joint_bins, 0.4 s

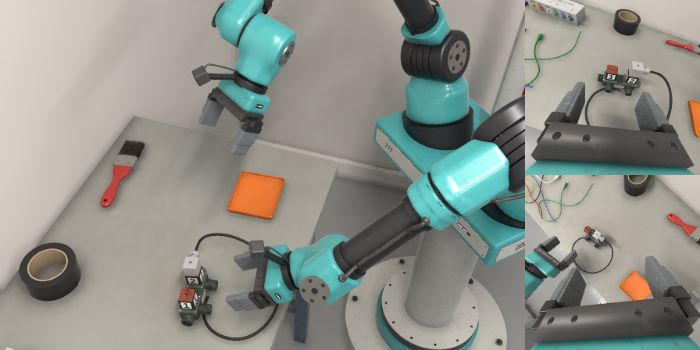R joints -17 27 94 143 -33 27, 652 -56 307, 57 12 -81, 18 -98 -2, 94. L joints 4 40 98 110 22 31, 720 148 126, 73 -49 -47, -55 -83 0, 79. Camera 953 757 1086, -29 -63 -72, -90 44 -2

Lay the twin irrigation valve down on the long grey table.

128 128 128 128 128 128 254 128 127 129 127 128 129 255
